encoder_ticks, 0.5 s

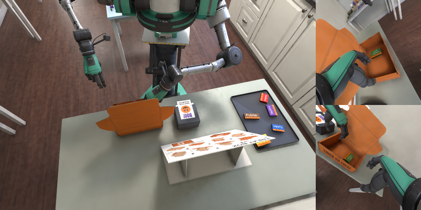R joints 43 99 -46 132 79 -44 19, 399 -288 224, 2 1 -100, 92 39 2, 62, tips 15 8 125, 23 85 126, 6 86 125, -10 40 66, -22 39 60. L joints 48 29 -57 105 54 -67 0, 455 -18 132, 1 0 -100, -51 86 -1, 55, tips 15 -12 125, 24 -81 126, 6 -82 125, -10 -40 66, -21 -39 59. Torso joints 318. Base. Camera 935 91 927, -51 -9 -86, -12 99 -4
2534,3171,1521,3554,2948,1547,2261,62,15,8,125,23,85,126,6,86,125,-10,40,66,-22,39,60,2594,2383,1402,3240,2657,1284,2046,55,15,-12,125,24,-81,126,6,-82,125,-10,-40,66,-21,-39,59,318,0,0,2048

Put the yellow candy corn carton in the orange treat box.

2534,3171,1521,3554,2947,1547,2262,62,15,9,125,23,86,126,6,86,126,-10,40,66,-21,40,59,2427,2704,1540,3479,2647,1335,2223,72,15,-3,125,24,-90,126,6,-90,125,-10,-40,66,-21,-39,59,318,0,0,2048
